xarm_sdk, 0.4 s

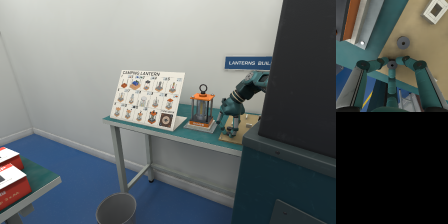R 251 312 17, 0 0 -100, 29 -96 0, 22, tips 0 -18 153, 17 10 153, -17 10 153. Base. Camera -408 41 370, 66 66 -35, 70 -72 -2
arm.set_servo_cartesian([251.1, 312.0, 16.8, 179.8, 0.0, 17.0])
arm.set_gripper_position(125)
arm.move_thumb(0.0, -18.5, 152.7)
arm.move_index(16.8, 9.7, 152.9)
arm.move_middle(-16.9, 9.8, 152.8)
base.move(0.0, 0.0, 0.0)

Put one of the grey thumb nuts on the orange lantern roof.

arm.set_servo_cartesian([250.9, 311.7, 24.9, 179.8, 0.0, 17.0])
arm.set_gripper_position(33)
arm.move_thumb(0.0, -8.3, 147.3)
arm.move_index(4.3, 2.2, 144.9)
arm.move_middle(-4.4, 2.2, 144.9)
